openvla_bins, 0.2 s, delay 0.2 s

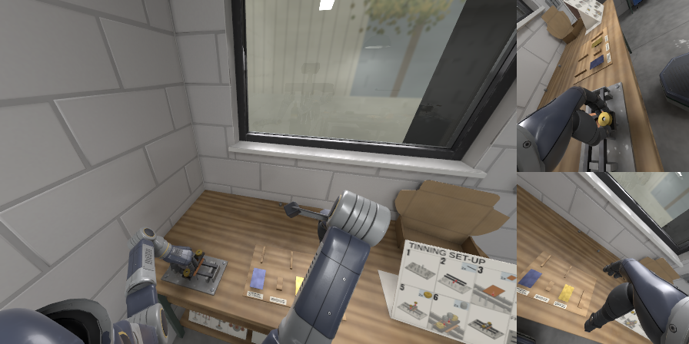R 175 192 470, 0 86 51, 31 -48 82, 96, tips 15 -12 123, 21 106 124, 4 106 125, -13 107 122, -28 104 102. L -301 421 723, 1 86 51, -99 7 -8, 21, tips 12 -29 124, 25 -65 126, 5 -64 125, -10 -43 56, -22 -42 51. Base. Camera 802, 0 -86 -51

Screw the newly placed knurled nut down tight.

128 128 128 128 128 128 255 128 128 128 128 128 128 128 128 128 128 128 128 128 128 128 128 128 128 128 128 128 62 128 135 130 128 123 129 128 123 129 128 128 128 128 128 128 128 128 128
